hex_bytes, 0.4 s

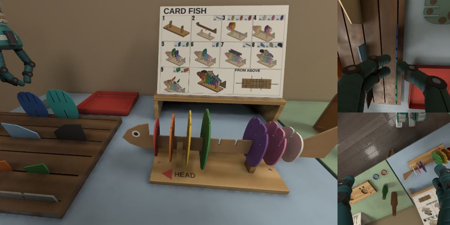R 276 -201 -15, 0 100 0, -85 0 53, 126, tips 0 -75 146, 12 74 147, -12 74 147. L -464 141 420, 0 100 -6, 14 6 99, 10, tips 0 14 146, 12 -13 147, -12 -13 147. Base. Head 32 32. Camera 284, 0 53 85, 100 0 0

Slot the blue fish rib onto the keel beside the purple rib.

8008008008008008000008008008008008008008008008008DE84190080980176CEB7800800800800800800800800800800800800800800
